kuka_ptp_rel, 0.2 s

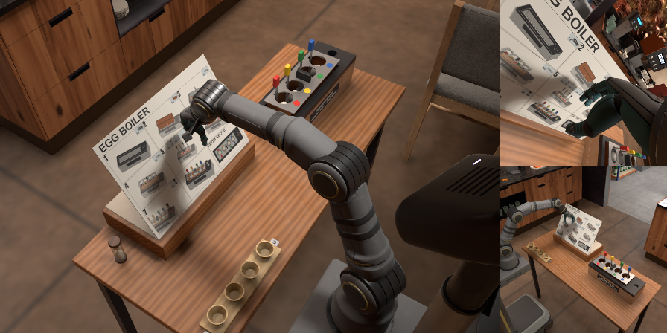R joints 17 22 10 76 -18 50 14, 582 -114 292, -9 -9 -99, 95 -31 -6, 46, tips 12 10 105, 17 69 106, 3 69 105. Torso joints 547. Base. Camera 9 522 1180, 35 -54 -77, -84 -54 -1

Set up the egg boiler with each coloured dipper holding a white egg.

PTP_REL {A1 -6.15, A2 1.68, A3 -0.93, A4 -4.34, A5 -2.10, A6 3.85, A7 11.68}
GRIP(46.6)
